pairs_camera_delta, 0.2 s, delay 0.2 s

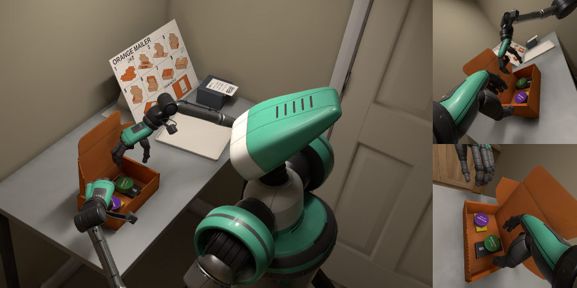R -271 55 1815, -16 82 55, -90 11 -42, 71, tips 15 3 124, 24 89 125, 6 89 125, -10 41 62, -22 40 55. L -313 166 1646, -9 37 92, -7 92 -38, 42, tips 15 -19 124, 21 -75 125, 4 -75 126, -12 -76 121, -27 -78 109. Base. Camera 2158, 12 -76 -64

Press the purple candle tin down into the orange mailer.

R: position x=+51 y=-63 z=-3 rotation rx=-20.8 ry=+11.4 rz=+13.4 thumb thumb_x=+0 thumb_y=+0 thumb_z=+0 index index_x=+0 index_y=+0 index_z=+0 middle middle_x=+1 middle_y=+1 middle_z=+0 ring ring_x=+0 ring_y=+0 ring_z=+4 little little_x=+0 little_y=+0 little_z=+3 | L: position x=+20 y=-34 z=+50 rotation rx=-6.3 ry=-0.7 rz=-0.3 grip=+1 thumb thumb_x=+0 thumb_y=+0 thumb_z=+0 index index_x=+0 index_y=+0 index_z=+0 middle middle_x=+0 middle_y=+0 middle_z=-1 ring ring_x=+0 ring_y=+0 ring_z=+0 little little_x=+0 little_y=+0 little_z=+0 | base forward=+0 left=+0 turn_left=+0.0
